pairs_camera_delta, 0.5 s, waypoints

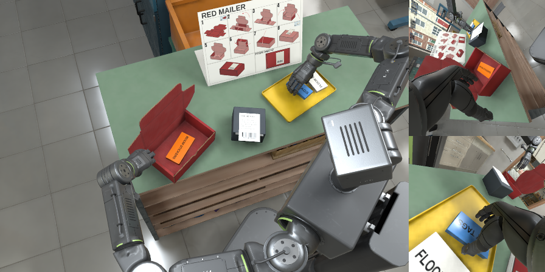R 387 -197 1467, -2 45 89, -73 60 -32, 66, tips 13 0 105, 18 79 106, 3 78 105, -11 79 102, -23 78 91. L -199 105 1154, -22 28 93, -70 62 -35, 72, tips 13 3 104, 18 -81 105, 3 -82 105, -11 -82 102, -23 -82 89. Base. Camera 1246, 2 -44 -90

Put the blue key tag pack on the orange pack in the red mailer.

R: position x=+0 y=+4 z=+8 rotation rx=+0.2 ry=+0.0 rz=+0.0 grip=-1 thumb thumb_x=+0 thumb_y=+1 thumb_z=+0 index index_x=+0 index_y=-1 index_z=+0 middle middle_x=+0 middle_y=-1 middle_z=+0 ring ring_x=+0 ring_y=-1 ring_z=+0 little little_x=-1 little_y=+0 little_z=+0 | L: position x=+0 y=+0 z=+0 grip=-1 thumb thumb_x=+0 thumb_y=+0 thumb_z=+0 index index_x=+0 index_y=+0 index_z=+0 middle middle_x=+0 middle_y=+1 middle_z=+0 ring ring_x=+0 ring_y=+0 ring_z=+0 little little_x=+0 little_y=+0 little_z=+0 | base forward=+0 left=+0 turn_left=+0.0
